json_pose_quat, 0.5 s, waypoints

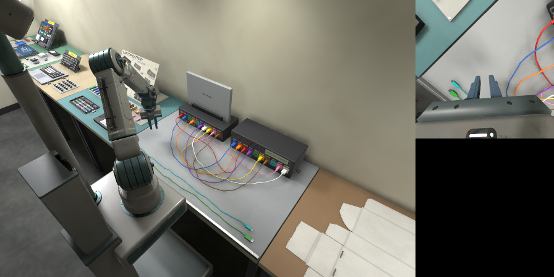R 415 366 86, 0 0 -100, 82 -58 0, 19. Base. Camera -180 -532 890, 58 49 -66, 64 -77 -1
{"arm": {"position": [0.415, 0.366, 0.086], "rotation": [0.000, 0.888, 0.459, -0.002], "gripper": 0.019}, "base": [0.000, 0.000, 0.000]}

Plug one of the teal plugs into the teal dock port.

{"arm": {"position": [0.308, 0.386, 0.070], "rotation": [0.001, 0.741, 0.671, -0.002]}}
